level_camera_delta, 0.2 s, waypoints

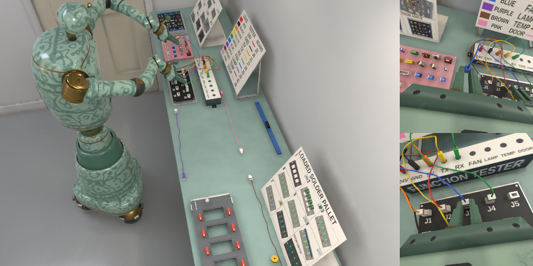R -161 1398 1735, 69 72 11, 17 -1 -98, 15. L -202 1279 1956, 68 73 13, 18 1 -98, 11. Base. Camera 1448, -4 73 68, 100 5 0

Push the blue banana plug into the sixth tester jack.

R500510500500500501485 L501501501500500500489 B500500500
